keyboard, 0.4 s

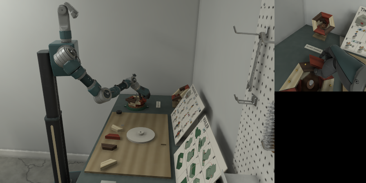R 62 697 1732, 4 91 42, 100 0 -9, 28, tips 15 16 124, 15 76 125, 7 43 71, -10 41 62, -22 40 56. Base. Camera 1648, 0 35 94, 100 0 0

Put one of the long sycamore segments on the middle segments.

> a2 r24 s30 k1 q6 middle 0 -1 2 ring 0 0 2 little 1 -1 3
